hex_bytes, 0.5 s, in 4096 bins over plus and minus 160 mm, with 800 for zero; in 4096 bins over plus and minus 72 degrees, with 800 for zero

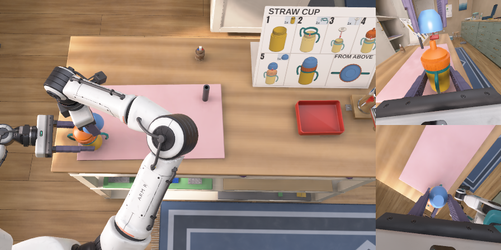R -281 991 366, 2 100 0, 44 -1 -90, 58. L -315 1119 361, 94 32 8, 8 -1 -100, 66. Camera 1177, 0 94 34, 100 0 0

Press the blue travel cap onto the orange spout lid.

66377C9D18008008009638008008008008008008C3
